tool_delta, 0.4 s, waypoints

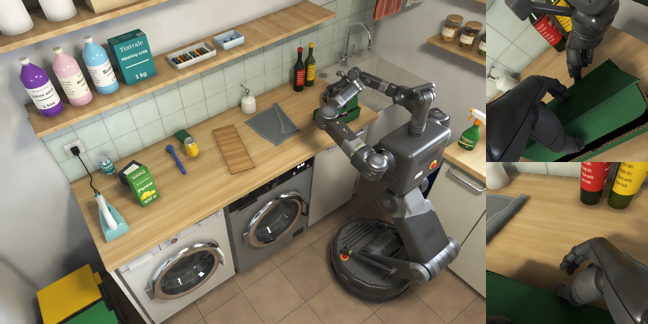R 424 1338 1787, -37 79 -49, -51 26 82, 22, tips 15 29 125, 23 66 125, 6 65 125, -10 40 66, -22 39 60. L 466 1276 1667, -2 100 3, 53 4 -85, 72, tips 15 -2 124, 24 -89 125, 6 -89 125, -10 -40 66, -21 -39 60. Base. Camera 1401, -5 72 70, 100 8 0

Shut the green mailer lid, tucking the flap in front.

R500500500499500500503t499497500i500500500m501500500r500500499l500500500 L499504512513499500483t501491500i500500500m500500500r500500500l500500500 B500500500
